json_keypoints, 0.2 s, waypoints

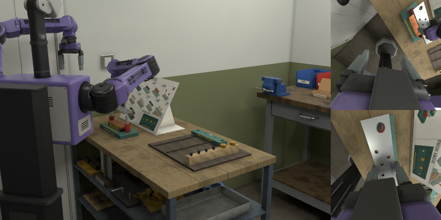R 565 -109 138, 0 -1 -100, 73 -68 0, 50. L 462 91 360, 0 0 -100, 0 -100 0, 94. Base. Camera -1212 -800 621, 94 23 -26, 23 -97 -1
{"right": {"points": [565.2, -108.3, 257.7, 539.3, -85.5, 137.6, 590.4, -133.1, 137.8]}, "left": {"points": [462.3, 91.2, 480.4, 462.3, 34.2, 360.5, 462.2, 148.2, 360.4]}, "base": [0.0, 0.0, 0.000]}

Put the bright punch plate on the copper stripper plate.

{"right": {"points": [565.5, -103.3, 256.2, 543.9, -82.8, 136.2, 587.6, -123.6, 136.3]}, "left": {"points": [460.6, 89.7, 481.1, 460.7, 32.7, 361.1, 460.6, 146.7, 361.1]}, "base": [0.1, 0.0, 0.000]}
